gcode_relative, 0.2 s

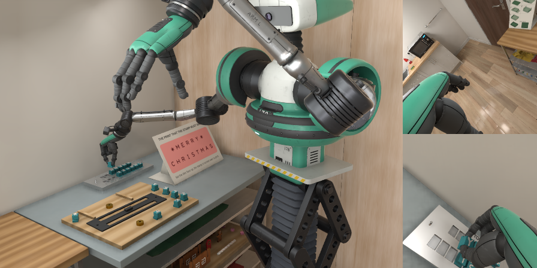R 300 -759 91, 0 2 -100, 43 -90 -1, 5, tips 15 32 124, 16 60 125, 7 45 63, -10 43 56, -22 42 51. L 562 248 575, 0 0 -100, -100 0 0, 96, tips 15 12 123, 21 -106 124, 4 -106 125, -13 -107 122, -28 -104 102. Base. Camera 875 902 728, -51 -81 -29, -84 54 -3

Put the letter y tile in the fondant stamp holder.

T1 G91 G1 X7.0 Y-16.5 Z-12.9 A0.0 B0.0 C-2.6 S0.0
